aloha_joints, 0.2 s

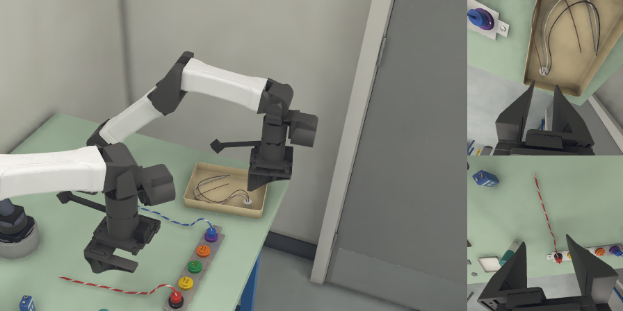R joints 43 16 87 79 88 45, 261 -64 121, -4 1 -100, 4 100 0, 75. L joints 0 46 51 83 90 9, 477 291 78, 1 -1 -100, -15 99 -1, 38. Camera 654 -707 955, -17 77 -62, 96 26 5
[0.003, 0.795, 0.884, 1.454, 1.565, 0.157, 0.50, 0.749, 0.275, 1.518, 1.370, 1.542, 0.790, 1.00]

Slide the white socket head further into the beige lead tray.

[0.005, 0.792, 0.919, 1.424, 1.565, 0.160, 0.50, 0.749, 0.275, 1.518, 1.370, 1.542, 0.790, 1.00]
